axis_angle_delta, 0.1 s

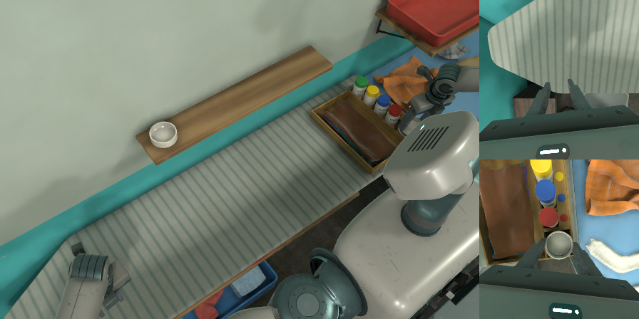R 383 -603 70, 17 -5 -98, -29 -96 0, 71. L 428 490 132, 11 1 -99, 11 -99 0, 45. Base. Camera -56 485 1312, 44 -36 -82, -61 -79 2

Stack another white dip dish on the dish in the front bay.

right position: -0.1 0.0 -0.2; gripper: 6.8
base: 0.0 0.0 0.0
